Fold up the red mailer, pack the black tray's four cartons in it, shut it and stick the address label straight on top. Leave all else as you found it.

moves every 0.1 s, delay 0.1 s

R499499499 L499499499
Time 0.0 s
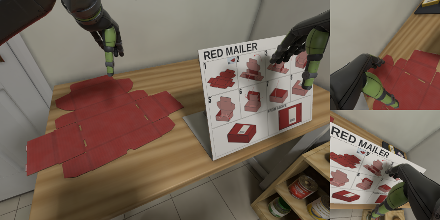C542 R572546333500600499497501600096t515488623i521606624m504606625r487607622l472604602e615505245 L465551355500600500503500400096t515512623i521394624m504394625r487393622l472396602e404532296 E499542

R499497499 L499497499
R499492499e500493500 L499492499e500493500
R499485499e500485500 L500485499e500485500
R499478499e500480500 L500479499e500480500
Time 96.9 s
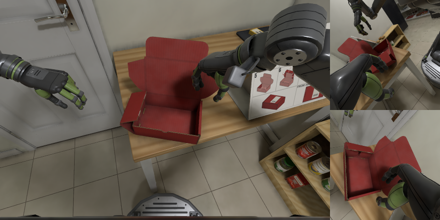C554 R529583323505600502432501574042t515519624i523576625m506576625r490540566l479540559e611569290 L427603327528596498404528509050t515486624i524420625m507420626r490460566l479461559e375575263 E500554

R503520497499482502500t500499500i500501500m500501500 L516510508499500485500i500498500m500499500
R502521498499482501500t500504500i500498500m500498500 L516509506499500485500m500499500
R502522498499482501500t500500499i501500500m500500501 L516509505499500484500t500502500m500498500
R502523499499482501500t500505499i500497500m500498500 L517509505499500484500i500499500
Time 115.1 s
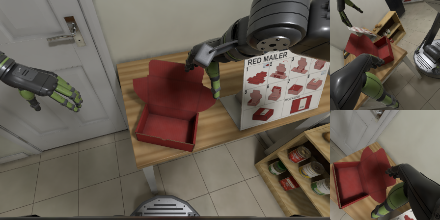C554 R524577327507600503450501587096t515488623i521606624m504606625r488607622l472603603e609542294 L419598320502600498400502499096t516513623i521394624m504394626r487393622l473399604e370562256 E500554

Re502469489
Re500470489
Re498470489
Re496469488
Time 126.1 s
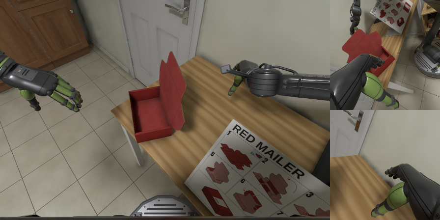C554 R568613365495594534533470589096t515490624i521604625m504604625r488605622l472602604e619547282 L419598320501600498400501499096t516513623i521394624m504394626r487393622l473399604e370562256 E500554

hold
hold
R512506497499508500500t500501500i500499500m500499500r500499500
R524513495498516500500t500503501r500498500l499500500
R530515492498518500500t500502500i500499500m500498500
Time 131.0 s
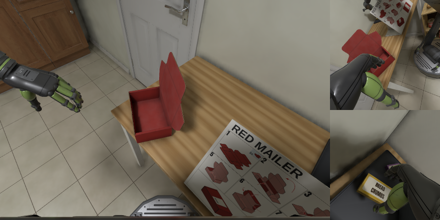C554 R679645290500600500581500442081t515499624i521595626m504595625r488596622l472596606e634555244 L419598321501600498400501499096t516513623i521394624m504394626r487393622l473399604e369562257 E500554

R499515500l501486503
R499511499t500507500i500496500m500495500r500495500
Rt500506500i500496500m500495500r500495500l500493500
R500500499t500506500i500496500m500495500r499495500l500495500
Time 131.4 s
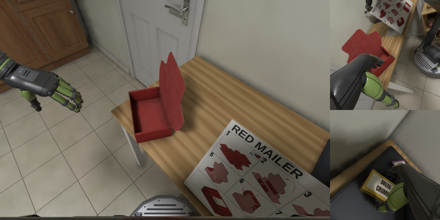C554 R679652290500600500581500442069t515506624i521591626m504589625r488590622l473582609e633557249 L419598321501600498400501499096t516513623i521394624m504394626r487393622l473399604e369562256 E500554

Rt500505500i500496500m500495500r499495500l500495500
R499499500t500505500i500496500m500495500r500495500l500494500
Rt500500501i500496500m500495500r500495500l500499500
Ri500496500m500495500r500495500
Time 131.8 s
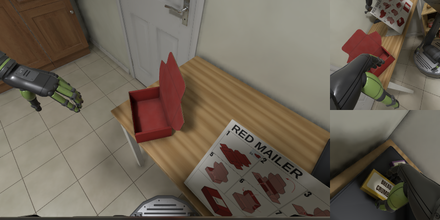C554 R679652290500600500581500442059t516510624i521585625m504584625r487583622l472577609e633558249 L419598321501600498400501499096t516513623i521394624m504394626r487393622l473399604e369562257 E500554

R499499500t499499500i500495500m500495500r500495500
Ri500495500m500495500r500495500
R499499500t500499500i500495500m500495500r500495500
Ri500495500m500501500r500495500
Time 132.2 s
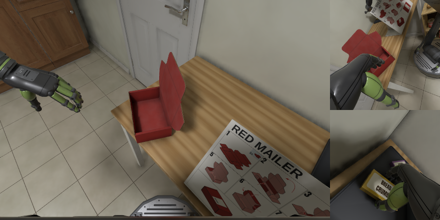C554 R679652291500600500581500442057t515508624i521581626m504579625r487578622l472578609e633558249 L419598321501600498400501499096t516513623i521394624m504394626r487393622l473399604e369562257 E500554

Ri500495500r500501500
Rt499500500i501495500m500502500
Rt500502500i500499500m500499500r500499500l500499500
Rt500507500i500497500m500497500r500499500
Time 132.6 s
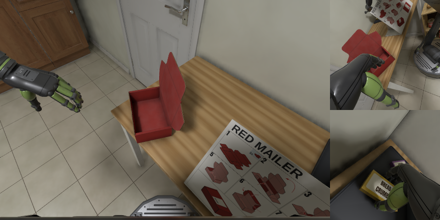C554 R679652291500600500581500442057t515507625i521578626m504580625r487577622l472578609e633558250 L419598321501600498400501499096t516513623i521394624m504394626r487393622l473399604e369562257 E500554

R499493499t501512499i500495499m500496499r500498500
R499482499t501512499i500494499r500498499l500499500
R492474502500497500500t501513499i500492498m500496499
R479470507500493500500t500512499i500491499m500496500l500499500
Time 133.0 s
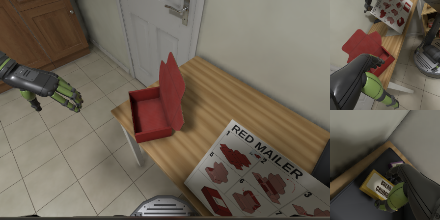C554 R679647291500600500582500442054t516509624i521578625m504578625r487576621l472576609e633556247 L419598321501600498400501499096t516513623i521394624m504394626r487393622l473399604e369562256 E500554

R466471512501488500500l500499500
R459474516501485500500l500499500
R455477518501484500500
R454480518502483500500
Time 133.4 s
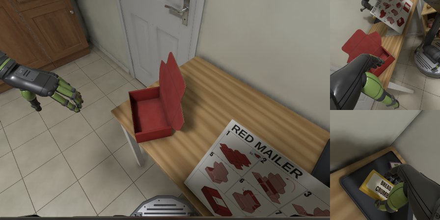C554 R664635298500600501591501459053t516509624i521577625m504577625r487576621l472575609e634554239 L419598321501600498400501499096t516513623i521394624m504394626r487393622l473399604e369562257 E500554

R454481518502483501500
R454480518501483501500
R454480519502483501500
R454481519502483502500
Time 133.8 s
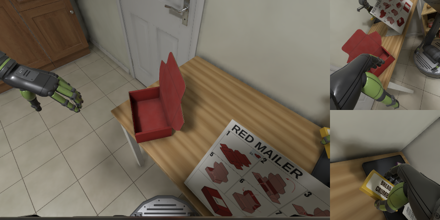C554 R643627306499600503599502484053t516509624i521577625m504577625r487576621l472575609e634553237 L419598321501600498400501499096t516513623i521394624m504394626r487393622l473399604e369562257 E500554

R455481518502482503500
R455480518502482503500
R456479519502482503500
R456478519502482504500
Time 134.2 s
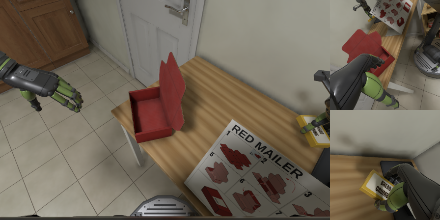C554 R623619315494600505599505511053t516509624i521577625m504577625r487576621l472575609e634553241 L419598321501600498400501499096t516513623i521394624m504394626r487393622l473399604e369562257 E500554

R457477518502482505500
R457477517502482505500e498495517 Le499500500
R458476516502482505500
R458475516502483506500
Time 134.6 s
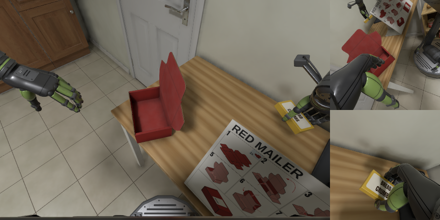C554 R604609323486599506592511538053t516509624i521577625m504577625r487576621l472575609e633552248 L419598321501600498400501499096t516513623i521394624m504394626r487393622l473399604e369562257 E500554

R458476515501483506500
R457475514500482506500
R456475512500482507500
R456474511500483507500
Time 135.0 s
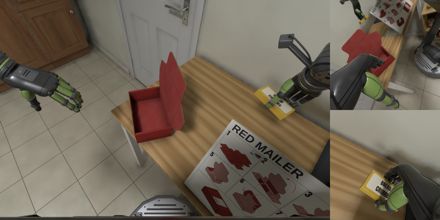C554 R585598329476597501577518561053t516509624i521577625m504577625r487576621l472575609e631549257 L419598321501600498400501499096t516513623i521394624m504394626r487393622l473399604e370562256 E500554

R455474508500485506500e490489526
R454475506500486505500e488486527
R453476502500487505500e486486527
R453478497500488504500e484488527
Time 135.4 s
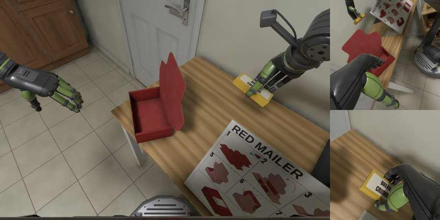C554 R564588333468595494559524577053t516509624i521577625m504577625r487576621l472575609e627544269 L419598321501600498400501499096t516513623i521394624m504394626r487393622l473399604e370562256 E500554

R452480493500490503500e481488529
R451483489500493502500e478486530
R451485487501495501500e474485531
R451487484502495499500e470483531
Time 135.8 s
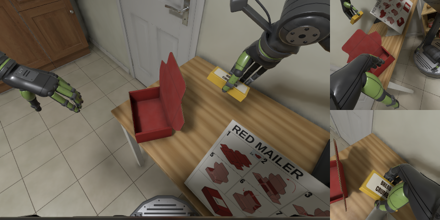C554 R542580329466594490547526584053t516509624i521577625m504577625r487576621l472575609e619538281 L419598321501600498400501499096t516513623i521394624m504394626r487393622l473399604e370562256 E500554

R451491482502496498500e465483532
R451494480502497498500e459484532
R450499481502497497500e454483531
R450504482503496496500
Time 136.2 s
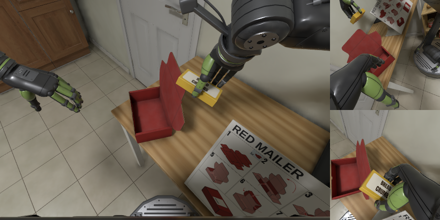C554 R521577322470595491543522587053t516509624i521577625m504577625r487576621l472575609e603531295 L419598321501600498400501499096t516513623i521394624m504394626r487393622l473399604e370562256 E500554

R452510486504494495500
R454518491504492494500
R460527499504488494500
R468534507504485494500
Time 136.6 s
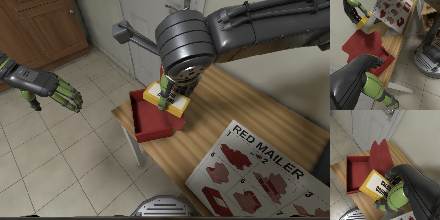C554 R500583317479598494535514593053t516509624i521577625m504577625r487576621l472575609e579527307 L419599320501600498400501499096t516513623i521394624m504394626r487393622l473399604e370562256 E500554

R477538515503484494500e475517510
R484539520503483494500e483517507
R490540523504482495500e492521506
R493541525504482496500e497523505
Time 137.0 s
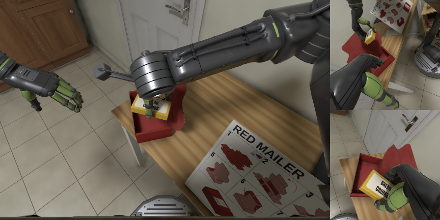C554 R490601324491599494512507599053t516509624i521577625m504577625r487576621l472575609e567533312 L420598320501600498400501499096t516513623i521394624m504394626r487393622l473399604e370562256 E500554

R496542527504482496500e499523504
R499542527504483496500e499523503
R501540524504485497500
R502538520503487498500
